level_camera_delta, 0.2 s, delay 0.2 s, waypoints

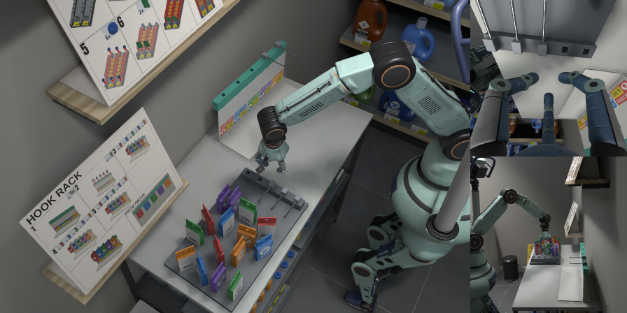R 127 1208 918, 10 98 19, -51 -11 85, 38, tips 0 -27 146, 24 13 146, -23 13 146. Base. Camera 2184, 0 79 62, 100 0 0

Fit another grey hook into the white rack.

R501540470499511500501t500500500i500500500m500500500 B500500500
